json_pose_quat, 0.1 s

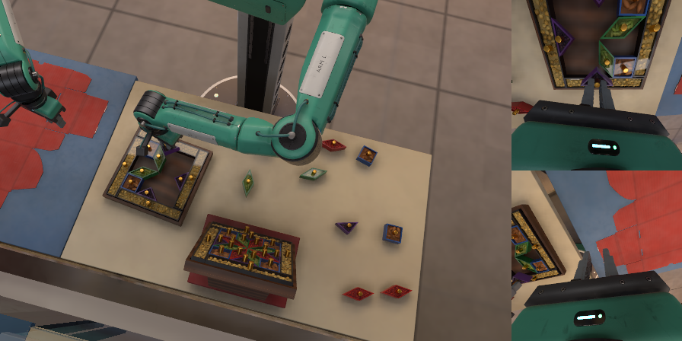R 531 -407 152, 0 0 -100, -8 -100 0, 24. L 460 -109 97, 0 0 -100, -18 -98 0, 11. Base. Camera 806 247 1139, -33 -7 -94, -35 93 5
{"right": {"position": [0.531, -0.407, 0.152], "rotation": [0.002, -0.999, 0.039, -0.001], "gripper": 0.024}, "left": {"position": [0.460, -0.109, 0.097], "rotation": [0.000, -0.996, 0.088, -0.002], "gripper": 0.011}, "base": [0.000, 0.000, 0.000]}

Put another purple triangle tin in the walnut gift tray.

{"right": {"position": [0.531, -0.407, 0.153]}, "left": {"position": [0.460, -0.109, 0.091], "gripper": 0.000}}
